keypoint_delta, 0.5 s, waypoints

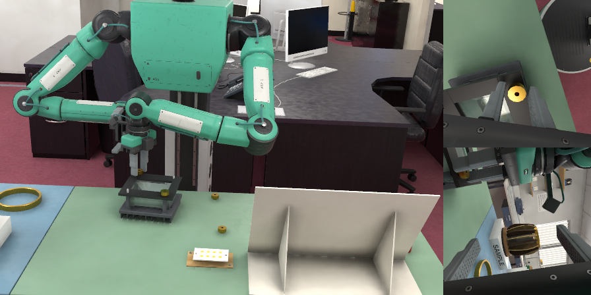R -320 625 1741, -13 0 -99, 0 -100 0, 110. L -228 701 1627, -1 100 1, 56 0 83, 33. Base. Camera 805, 1 35 93, 100 -4 0

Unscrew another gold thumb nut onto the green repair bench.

R499500500501500500501500500 L499498500519501446483501555 B500500500
